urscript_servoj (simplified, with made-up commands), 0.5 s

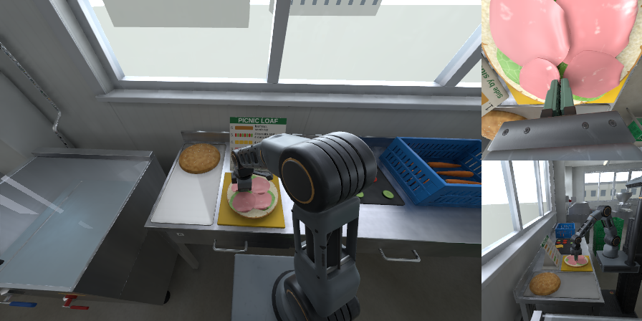R joints -26 18 117 -1 44 109, 418 175 69, 1 0 -100, -99 -13 -1, 4. Torso joints 519. Base. Camera 21 170 648, 70 3 -72, 4 -100 0
servoj([-0.4576, 0.3188, 2.0355, -0.0110, 0.7759, 1.9024])
rq_move(245)
set_torso([0.519])
set_base([0.000, 0.000, 0.0000])

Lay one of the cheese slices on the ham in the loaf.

rq_move(164)
